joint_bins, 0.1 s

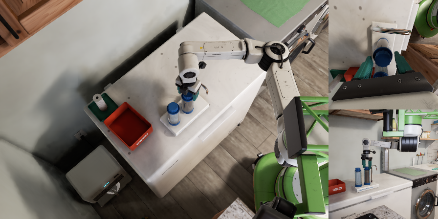R joints 92 85 -84 99 -94 97 127, 678 -302 1051, 0 0 -100, -87 49 0, 62. Torso joints 471. Base. Camera 681 264 2204, 8 -39 -92, -100 -5 -7

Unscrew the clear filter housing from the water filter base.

128 128 128 128 128 128 128 168 128 128 128 128
